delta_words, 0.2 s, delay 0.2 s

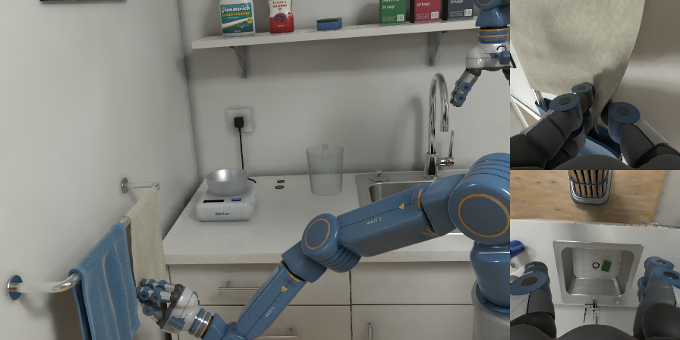R 506 235 1175, 0 100 0, -99 0 13, 115, tips 0 -72 116, 15 70 117, -15 70 117. L -279 572 1001, -83 -54 12, -54 84 7, 0, tips 0 7 117, 16 -9 120, -16 -9 120. Camera 1514, -2 30 95, 100 8 0

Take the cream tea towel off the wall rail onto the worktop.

R right 0 L right 26 up 24 away 4 tipnear 1 tipright 7t500496498i499501499m501502499
